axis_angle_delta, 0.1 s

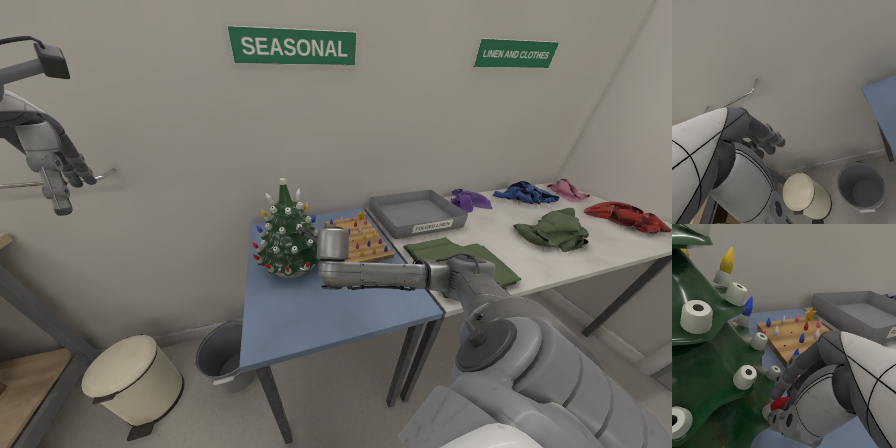R 615 -370 90, 44 15 -89, 41 -91 5, 7, tips 17 38 134, 26 64 135, 7 60 135, -11 46 61. L 628 72 443, 0 0 -100, -100 0 0, 104, tips 9 10 133, 25 -112 135, 6 -113 135, -11 -113 131. Base. Head -37 33. Camera 126 -55 591, 67 -51 -55, -61 -80 0

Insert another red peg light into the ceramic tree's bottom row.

right position: -0.2 -0.1 0.5; gripper: 1.9; thumb: -0.1 -0.7 0.0; index: 0.0 0.7 0.0; middle: 0.0 1.1 0.0; ring: 0.0 -0.1 0.3
left rotation: -0.81 -0.58 0.14 0.1
base: 0.0 0.0 0.0
